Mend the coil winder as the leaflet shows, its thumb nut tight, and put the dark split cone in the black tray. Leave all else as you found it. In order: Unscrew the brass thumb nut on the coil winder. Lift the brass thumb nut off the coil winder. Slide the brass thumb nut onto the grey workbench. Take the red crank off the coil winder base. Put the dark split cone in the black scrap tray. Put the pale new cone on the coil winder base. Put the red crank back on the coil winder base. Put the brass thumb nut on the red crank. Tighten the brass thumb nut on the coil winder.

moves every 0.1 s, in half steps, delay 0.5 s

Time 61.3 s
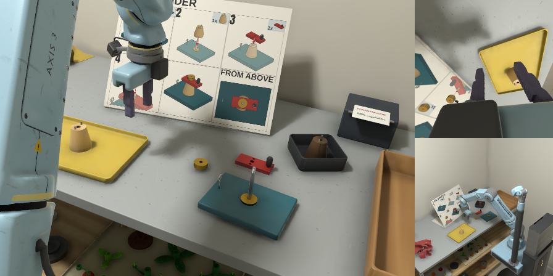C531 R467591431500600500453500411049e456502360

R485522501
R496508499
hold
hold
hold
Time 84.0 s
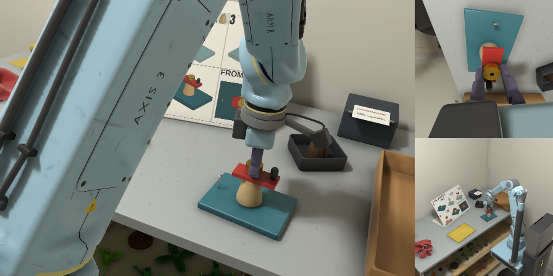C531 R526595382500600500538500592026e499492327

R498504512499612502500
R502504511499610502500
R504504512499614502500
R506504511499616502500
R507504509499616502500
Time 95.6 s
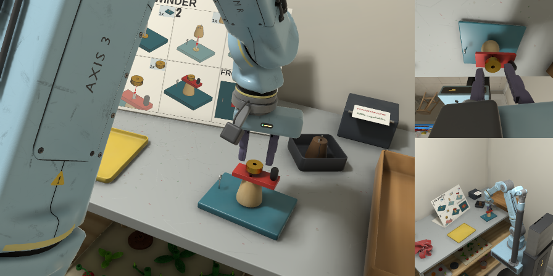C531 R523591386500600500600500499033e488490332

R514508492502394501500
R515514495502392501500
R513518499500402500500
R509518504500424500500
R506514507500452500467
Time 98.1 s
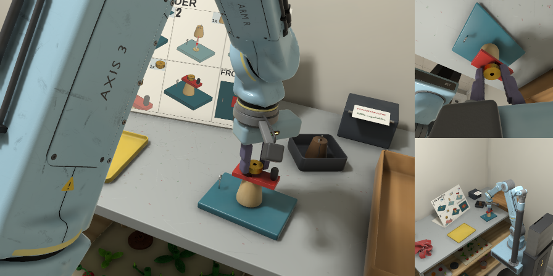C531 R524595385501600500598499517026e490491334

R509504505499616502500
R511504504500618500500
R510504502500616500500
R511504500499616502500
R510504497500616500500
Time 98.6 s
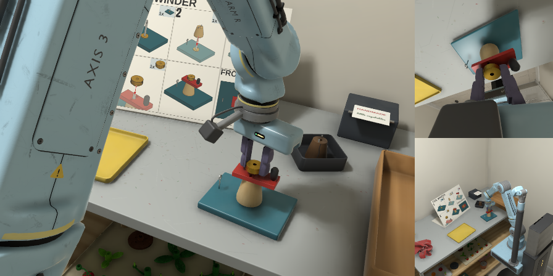C531 R525595388500600500552500414026e484492340

R510504495500616500500
R507506492500618500500
R506506490500616500500
R504506489500616500500
R502506488500614500500
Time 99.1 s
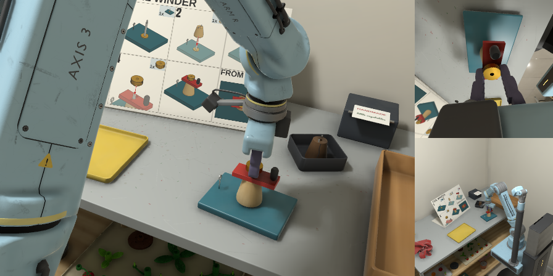C531 R529595388500600500447500415026e479495347

R499506491500592500500
R498506495501566498500
R499504497500536500500
R500506500500512500500
hold
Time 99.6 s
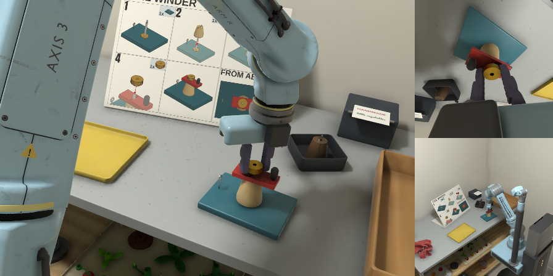C531 R530595385500600500400500497026e471498354

hold
R499504502500500500510
R499504502500500500507
hold
R500502500
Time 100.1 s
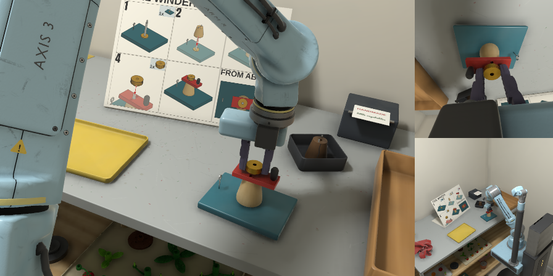C531 R530595384500600500404500528026e468499356

R502498501500490500500
R505492504500472500500
R506484507500444500500
R502480511500412500500
R497480514500392500500
R494486515500386500500
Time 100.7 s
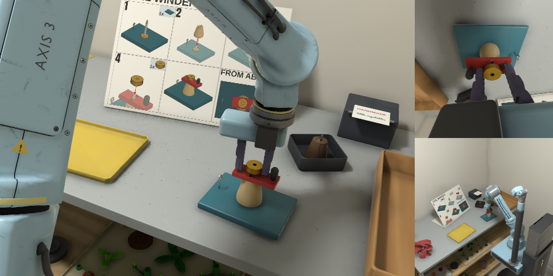C531 R530596385500600500404500527033e469499356

R491494514500384500500
R488498510500384500500
R486498510500382500500
R485500505500382500500
R485500501500384500500
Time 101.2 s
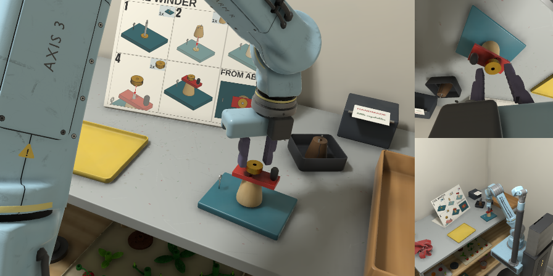C531 R530591388500600500416500446033e475495349

R482500497500384500500
R484500496500384500500
R486500491500384500500
R490500488500384500500
R492500486500388500500
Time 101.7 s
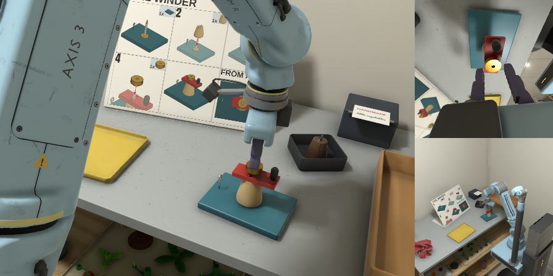C531 R527591390500600500500500400033e480492342

R495500485500392500500
R498500484500392500500
R501498485500394500500
R505500487500394500500
R508500486500394500500
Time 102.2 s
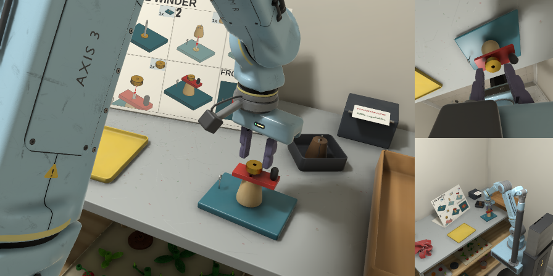C531 R523591387500600500589500455033e485490335

R509502486500394500500
R511504489502392501500
R513510494502392501500
R516516498500392500500
R515520501500408500500
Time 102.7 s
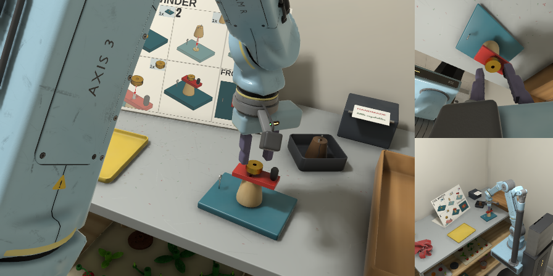C531 R524591383500600500580500561033e490489329

R509518505500432500467
R504512506500460500500
hold
hold
hold
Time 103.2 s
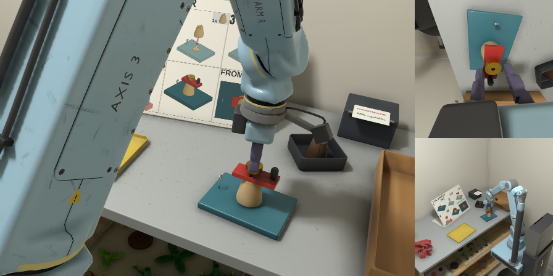C531 R527594382500600500493500600033e498491326

hold
hold
R497504501502516501500
R496504500500536500500
R493504502500564500500
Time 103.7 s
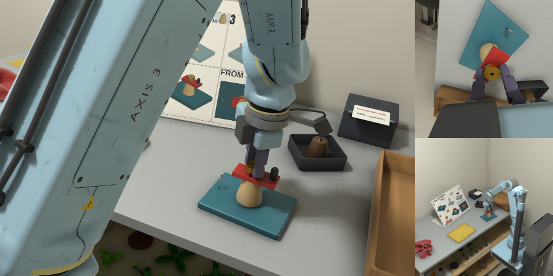C531 R528596382500600499475501597026e501492326

R489504502500592500500
R488504504500608500500
R489504506500614500500
R490504509500612500500
R492504510500612500500
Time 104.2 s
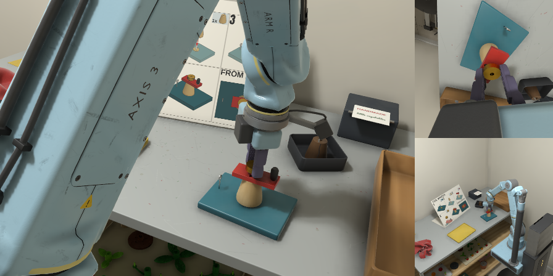C531 R527596382500600500493500600026e499492327

R493504512500614500500
R495504513499614502500
R498504512499614502500
R501504513500616500500
R504504512499620502500
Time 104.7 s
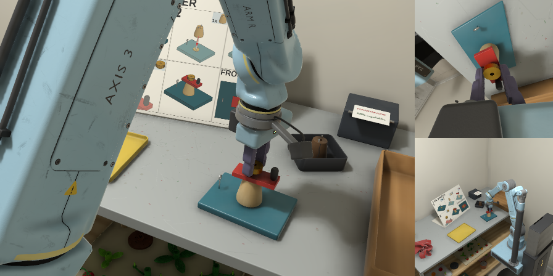C531 R524596384500600500580500560026e491491332

R506504511499618502500
R507506509500618500500e475510533
R510506506500620500500e474510535
R511506504499618502500e477512532
R512506502499620502500
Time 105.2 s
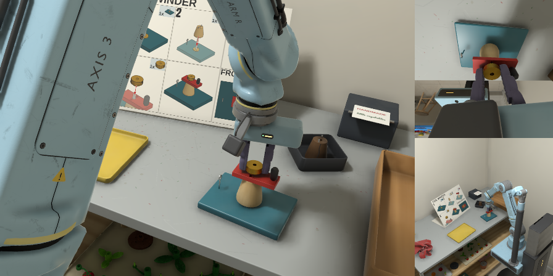C531 R524596387500600500591500458026e485492339

R511506498500618500500
R510506495500618500500
R511506494500620500500
R507506492500618500500
R506506490500618500500
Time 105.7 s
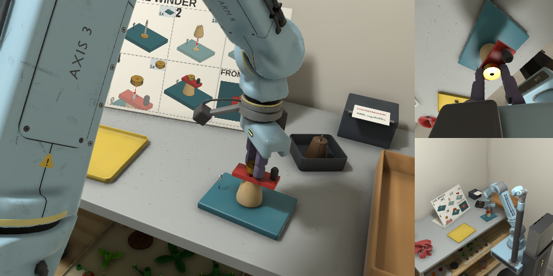C531 R527595389500600500493500400026e479495347

R504506489500616500500
R502506488500610500500
R499506491500586500500
R500506496500560500500
R499506497500530500500
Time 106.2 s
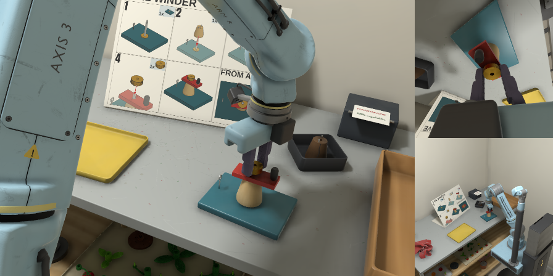C531 R530595387500600500413500451026e472498354

hold
hold
R499506502500502500510
R499506502500502500507
hold
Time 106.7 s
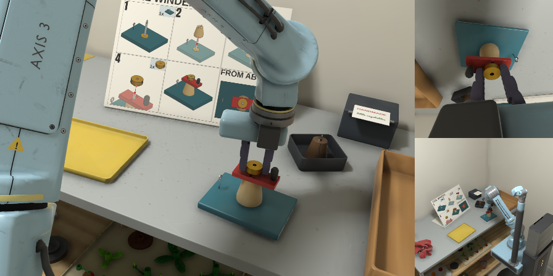C531 R530595385500600500403500526026e466501359

hold
R500498500500496500500
R504492501500476500500
R506484507500452500500
R505478510500420500500
